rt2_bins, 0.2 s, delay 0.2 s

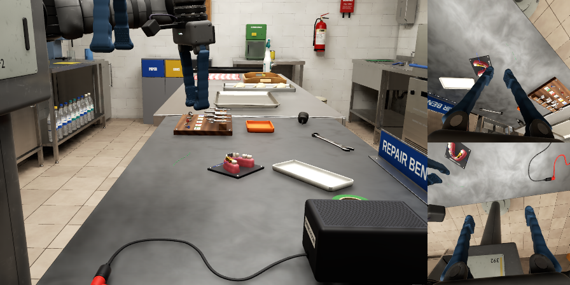R 327 -94 263, 0 0 -100, 5 -100 0, 124. L 445 86 144, 7 7 -100, -51 86 3, 26. Camera 523 -754 273, -5 97 -25, 100 5 1

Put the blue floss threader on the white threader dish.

0 128 128 128 128 128 128 0 139 115 112 130 123 148 202
